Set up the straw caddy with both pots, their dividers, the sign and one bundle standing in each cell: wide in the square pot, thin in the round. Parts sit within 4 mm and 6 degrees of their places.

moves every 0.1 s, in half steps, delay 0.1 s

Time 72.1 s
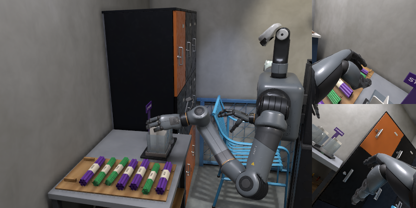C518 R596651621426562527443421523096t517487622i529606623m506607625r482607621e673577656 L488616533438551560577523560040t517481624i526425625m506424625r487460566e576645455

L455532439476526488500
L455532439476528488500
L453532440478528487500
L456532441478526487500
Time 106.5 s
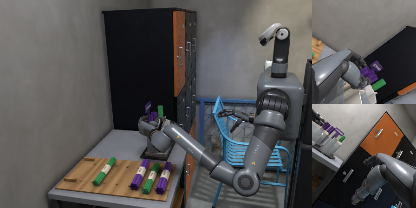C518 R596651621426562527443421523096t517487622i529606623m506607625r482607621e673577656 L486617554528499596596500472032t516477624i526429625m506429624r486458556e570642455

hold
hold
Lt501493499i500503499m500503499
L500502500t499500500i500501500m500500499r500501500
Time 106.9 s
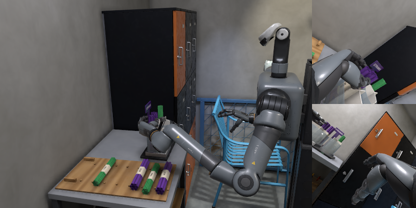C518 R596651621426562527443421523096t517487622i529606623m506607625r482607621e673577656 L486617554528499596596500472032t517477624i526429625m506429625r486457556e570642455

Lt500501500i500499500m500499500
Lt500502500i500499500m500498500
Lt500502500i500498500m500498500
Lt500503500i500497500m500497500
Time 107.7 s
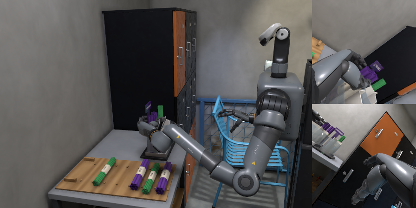C518 R596651621426562527443421523096t517487622i529606623m506607625r482607621e673577656 L486616554528498596596500472041t516482624i526424625m506425625r487459559e570642455

L493466458493498504500
L493488436481498507500r500500503
L495510425473498509500r500500502
L495522425468498511500
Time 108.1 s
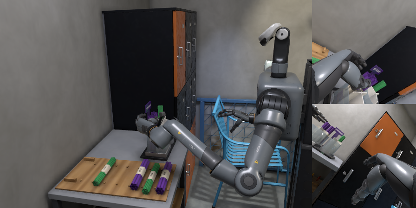C518 R596651621426562527443421523096t517487622i529606623m506607625r482607621e674577656 L484611543526508596596501474041t516482624i526424625m506424625r487459565e570638450

L495532427464498512500
L496532429464498512500
L496534431464498512500
L496534431464498513500
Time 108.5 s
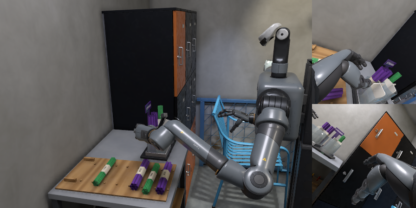C518 R596651621426562527443421523096t517487622i529606623m506607625r482607621e673577656 L483619527523535591597502475041t516482624i526424625m506424625r487459566e573632439

L496534429464498513500
L496534429464498512500
L496534431464496512500
L497534433464498512500
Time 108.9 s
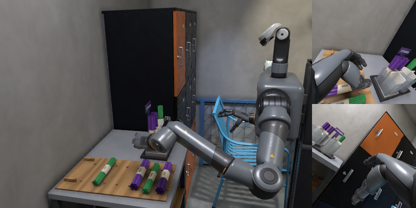C518 R596651621426562527443421523096t517487622i529606623m506607625r482607621e673577656 L482627512517560579597505476041t516482624i526424625m506424625r487459566e576625432

L496536431464498512500
L496536431464498512500
L497536433464498513500
L497536433464498513500
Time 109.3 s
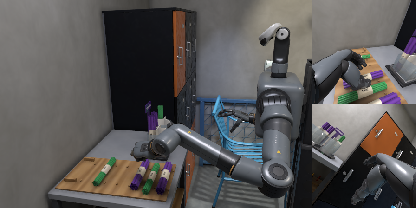C518 R596651621426562527443421523096t517487622i529606623m506607625r482607621e673577656 L481635496509579560597507476041t516482624i526424625m506424625r487459566e581619426

L497538435464496512500e521470478
L496540437466496511500e520472480
L497544449473498509500e516490492
L499544463483500505500
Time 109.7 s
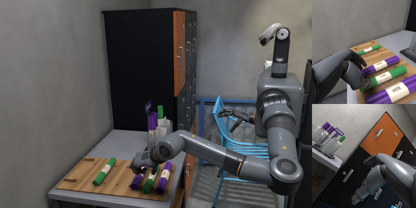C518 R596651621426562527443421523096t517487622i529606623m506607625r482607621e673577656 L480644482500592538597509476041t516482624i526424625m506424625r487459566e585614422

L501530481492500502500
L500510494
hold
hold
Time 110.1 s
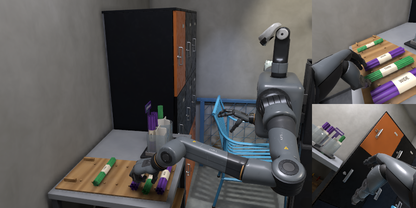C518 R596651621426562527443421523096t517487622i529606623m506607625r482607621e674577656 L480649478499594534597510476041t516482624i526424625m506424625r487459566e587614422

hold
L500522500t500497500i500503500m500503500
L500542500498498499500t501496499m500502499
L500546500t500498500m500502500
L500538500t500496500i500502500m500502500
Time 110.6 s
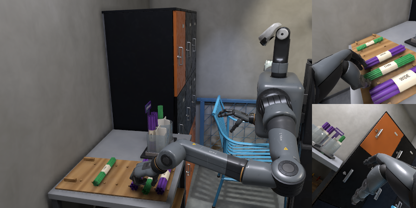C518 R596651621426562527443421523096t517487622i529606623m506607625r482607621e674577656 L480653478499594533597509476038t517480624i526426625m506426625r487459566e587616422

L500522500t501492499i500504499m500504499r500500498
Lt501500500i500500499m500501500r500500501
Lt500502500i500499500m500499500
Lt499505501r500500501
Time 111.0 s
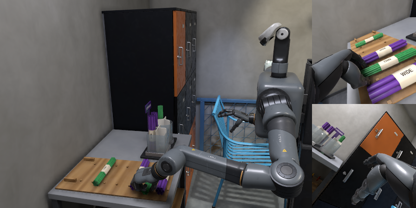C518 R596651621426562527443421523096t517487622i529606623m506607625r482607621e674577656 L480659478499595532597509477029t517475623i526430624m506429624r487459565e588618423

Lt499499500i500501500m500502500
Lt500495500i500504500m500505500
L500502500t500494500i500505500
Lt500495500m500505500
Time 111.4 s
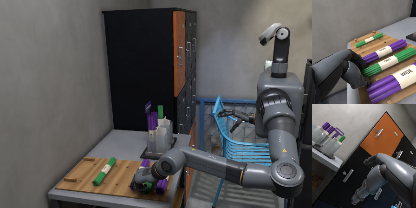C518 R596651621426562527443421523096t517487622i529606623m506607625r482607621e674577656 L480659478499595532597509477029t517476624i526430624m506431625r487459567e588618423

Lt500501500i500504500m500499500
Li500505500m500499500
Lt500498500i500501500m500502500
Lt501491498i500501499m500505499r500500499
L500496500t501486497i500503499m500507498r500500497
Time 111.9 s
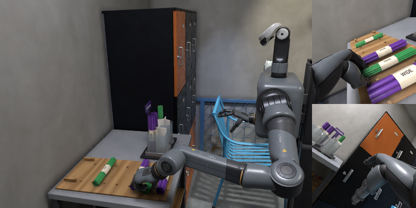C518 R596651621426562527443421523096t517487622i529606623m506607625r482607621e674577656 L480659478499595532597509477028t517477624i525434625m506431625r487459567e588618423

L501472502499502502500t501485496i500505498
L502444506497504505500i500506499m500507498r500500497
L505424517495510512500r500500497
L508414531493518520500t501487497m500508497
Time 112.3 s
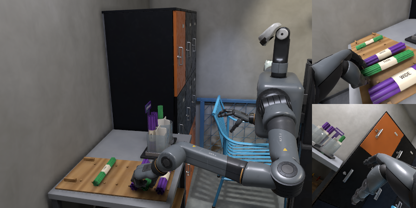C518 R596651621426562527443421523096t517487622i529606623m506607625r482607621e674577656 L480653478498595532596510475025t517474623i525433624m506431625r487459564e588616422

L513418540490522523500r500500497
L513426548486524526500
L514436552487524528500r500500497
L514438554489524528500
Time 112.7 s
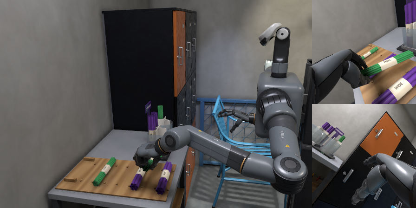C518 R596651621426562527443421523096t517487622i529606623m506607625r482607621e674577656 L482636486486596525589523460025t517474623i525433625m506432625r487459560e587612421

L515440556489524528500
L516442560489524528500r500499498
L516446560489524528500
L516446560489524528500
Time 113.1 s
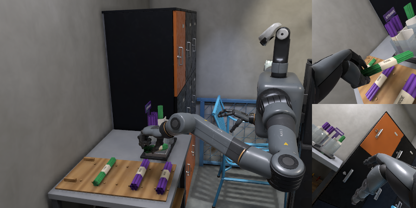C518 R596651621426562527443421523096t517487622i529606623m506607625r482607621e674577656 L485623498470593520574536443025t517474623i525433625m506432625r487459558e585609420

L516448562487526528500
L514448562486524526500e467468500
L514450562488524526500
L517450564489524528500
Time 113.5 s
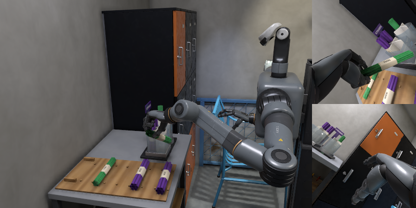C518 R596651621426562527443421523096t517487622i529606623m506607625r482607621e674577656 L487611511455588518554542427025t517474623i525433625m506432625r487458557e579605421

L517452564489524528500r500499500
L517452564489524528500
L517454564489524528500
L517454564489524528500
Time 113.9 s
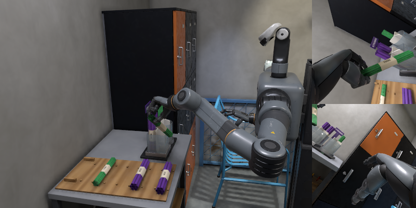C518 R596651621426562527443421523096t517487622i529606623m506607625r482607621e673577656 L490600525441579519531543415025t517474623i525433625m506432625r486458557e571598422

L515454564489526528500
L515456564487526528500
L515458566488524526500
L516458568489524528500
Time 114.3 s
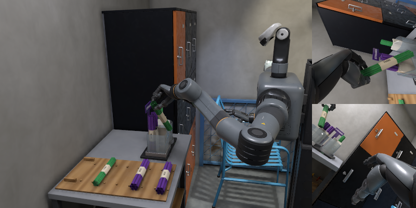C518 R596651621426562527443421523096t517487622i529606623m506607625r482607621e674577656 L493590539430567524506539408025t517474623i525433625m506432625r486457557e562590426

L515460566489524528500
L516460568489524528500
L518462570488524526500
L516464570487526528500
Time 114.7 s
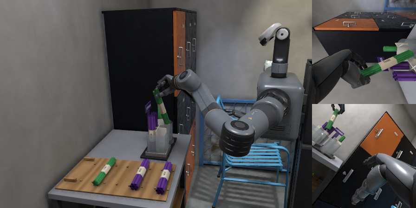C518 R596651621426562527443421523096t517487622i529606623m506607625r482607621e673577656 L496581554422554531483529406025t517474623i525433625m506432625r486457557e551587434

L516466570487526528500
L517472574489524528500
L518486576489524528500
L518504576488522526500
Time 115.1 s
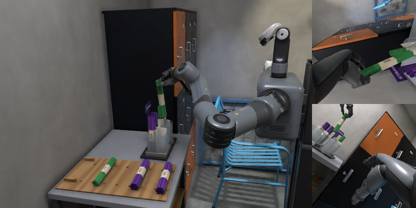C518 R596651621426562527443421523096t517487622i529606623m506607625r482607621e673577656 L500574570418541541461513409025t517474623i525433625m506432625r486457557e540586446

L512532555492516519500
L508552529497510511500
L503540510499506504500
hold
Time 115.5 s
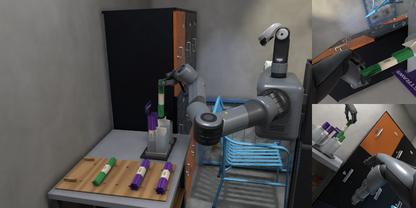C518 R596651622426562527443421523096t517487622i529606623m506607625r482607621e674577656 L503579582418532548450501414025t517474623i525433625m506432625r486457557e535590455

hold
hold
L500500500
hold
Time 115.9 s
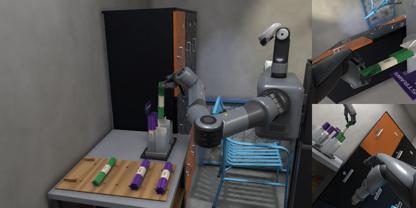C518 R596651621426562527443421523096t517487622i529606623m506607625r482607621e673577656 L503581583419532549448501414025t517474623i525433625m506432625r486457557e535591455

hold
hold
L502498499496500499500t500488497
L501498498493500496500
